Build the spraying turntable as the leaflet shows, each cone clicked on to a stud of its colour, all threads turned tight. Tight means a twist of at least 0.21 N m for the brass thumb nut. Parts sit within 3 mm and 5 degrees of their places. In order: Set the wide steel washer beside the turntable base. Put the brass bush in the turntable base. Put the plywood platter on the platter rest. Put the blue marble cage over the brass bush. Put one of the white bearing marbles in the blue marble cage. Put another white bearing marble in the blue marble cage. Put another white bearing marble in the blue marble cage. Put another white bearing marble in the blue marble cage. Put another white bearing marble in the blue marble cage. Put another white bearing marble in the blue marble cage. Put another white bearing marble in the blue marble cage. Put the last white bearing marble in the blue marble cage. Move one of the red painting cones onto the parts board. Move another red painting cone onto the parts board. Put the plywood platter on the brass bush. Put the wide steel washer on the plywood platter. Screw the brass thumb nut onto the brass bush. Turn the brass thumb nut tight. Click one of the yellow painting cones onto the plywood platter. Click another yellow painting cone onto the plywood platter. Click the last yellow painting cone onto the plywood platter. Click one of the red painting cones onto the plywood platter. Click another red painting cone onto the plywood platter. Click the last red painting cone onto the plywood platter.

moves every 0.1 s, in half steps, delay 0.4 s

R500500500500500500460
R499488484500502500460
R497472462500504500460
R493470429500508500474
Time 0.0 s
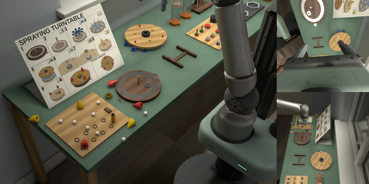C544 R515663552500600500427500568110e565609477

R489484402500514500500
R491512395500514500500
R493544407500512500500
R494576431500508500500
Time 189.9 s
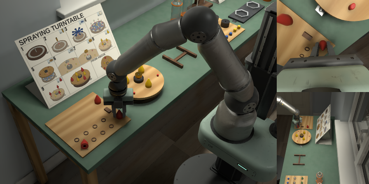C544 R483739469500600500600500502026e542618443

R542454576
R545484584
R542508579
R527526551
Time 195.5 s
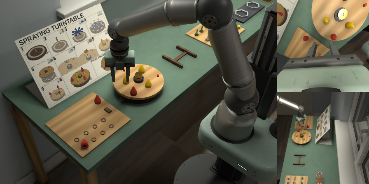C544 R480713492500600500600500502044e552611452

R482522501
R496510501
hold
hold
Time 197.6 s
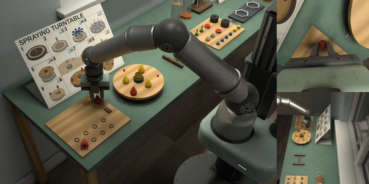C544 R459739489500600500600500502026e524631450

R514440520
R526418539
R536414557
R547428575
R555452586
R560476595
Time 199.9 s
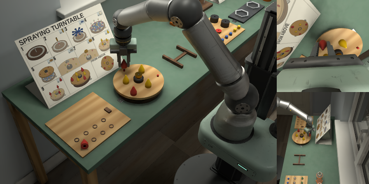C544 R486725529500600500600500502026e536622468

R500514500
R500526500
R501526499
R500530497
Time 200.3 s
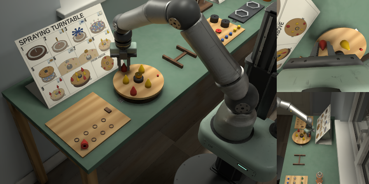C544 R486729529500600500600500502026e534623468

R500530497
R500532497
R501532499
hold
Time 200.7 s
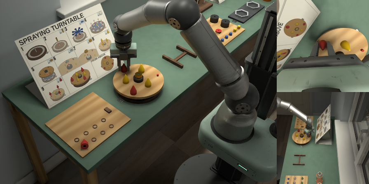C544 R486730529500600501600500502027e534624469

R501520499
R501510499
R501504499
R501500499
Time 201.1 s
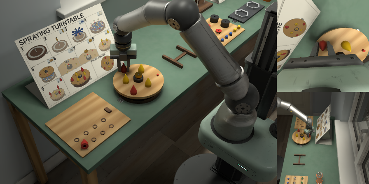C544 R485731529500600501600500502027e533624469

R501500499
R501500499
hold
hold
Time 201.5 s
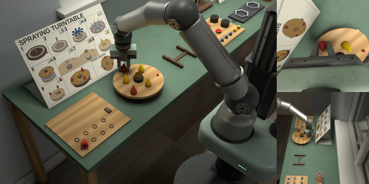C544 R486731529500600501600500502026e534624469

R500498500
hold
hold
R500498500500500500512
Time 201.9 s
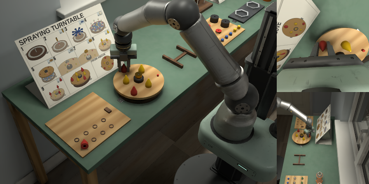C544 R486731529500600500600500502026e534624469

hold
hold
hold
hold
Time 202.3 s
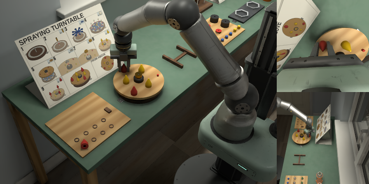C544 R486731529500600501600500502026e534624469

hold
R499468499499500499504
R496436490497500500500
R484436452489498500500
R468454412477494500500
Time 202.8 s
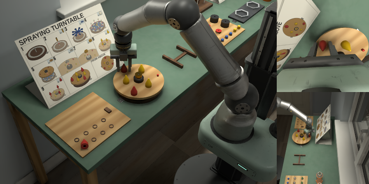C544 R486731529500600500600500502038e534624469

R456476387470492498500
R454490380466492496500
R453498376466492496500
R454498377466492496500
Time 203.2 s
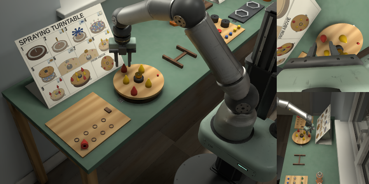C544 R483719521500600494600500504042e539620465

R454498377466492496500
R453498379466492496500
R454498377466492496500
R454498380466492496500
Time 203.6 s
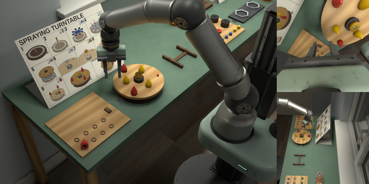C544 R474717498503596473600499509042e537621463

R454500380466492496500
R456506382466492494500
R460524392469494494500
R465542406475496497500
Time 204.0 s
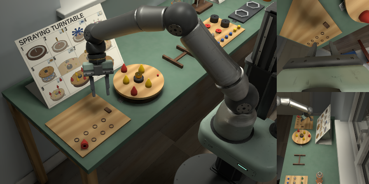C544 R463716467509585448599499516042e529627461

R476546434483496497500
R485538462490498498500
R493520484
hold
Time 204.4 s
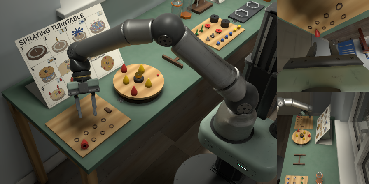C544 R455718445516571431598499522042e521634460

hold
hold
hold
R503520494500506500500
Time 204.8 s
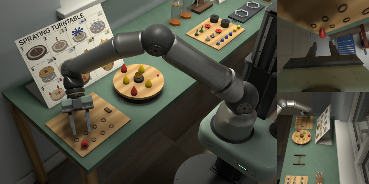C544 R451726435518565426597500524042e515641459

R506540486500510500500
R506546483500508500500
R505542485
R503534489
R503522492
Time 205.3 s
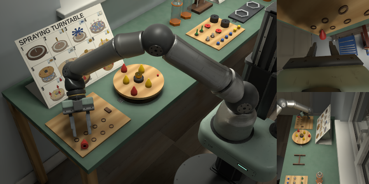C544 R451729434516565425598500520042e515641459

R502510496
R500504497
hold
R500500500500500500482
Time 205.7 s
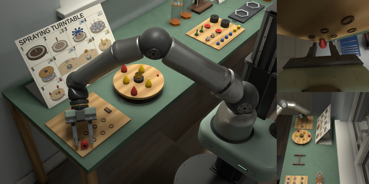C544 R453738431514565425598500518042e513644458

hold
hold
hold
R500500500500500500497
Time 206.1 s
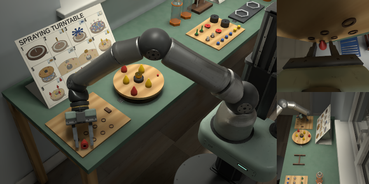C544 R453738430514565425598500518027e513644457

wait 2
R501474516507502502500
R502450534516506502500
R506462561535512502500
R507490585554518501500
R511500603565522501500
R512506616574524502500
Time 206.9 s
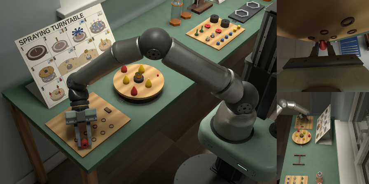C544 R453736432513566426598500517027e515642457

R514508622576524499500
R516504626576524496500
R517502628575522492500
R519498626575522486500
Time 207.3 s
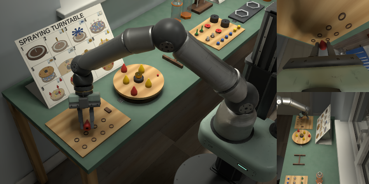C544 R455732453503591460600497502027e526629448

R520498619575524483500
R520500611575524483500
R518514599565520484500
R515530585550516485500
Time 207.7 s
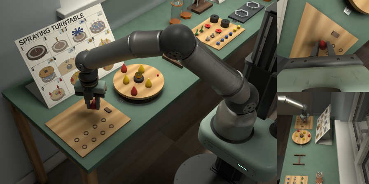C544 R458732477503600508599498485027e527630438

R512538558531510489500
R506538530517506495500
R503522511
R500508503501500499515
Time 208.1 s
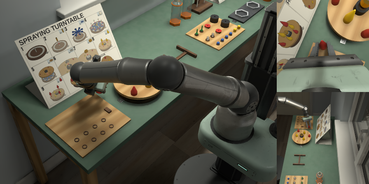C544 R462733501520581554594499467027e518647423

hold
hold
hold
hold
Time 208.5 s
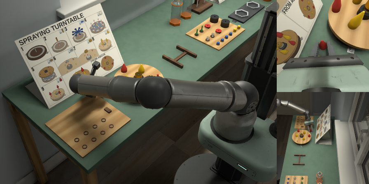C544 R463740510527571565592500461027e511660420

hold
R500502497483500508500
R500502497463500516500
R500500500449500522500
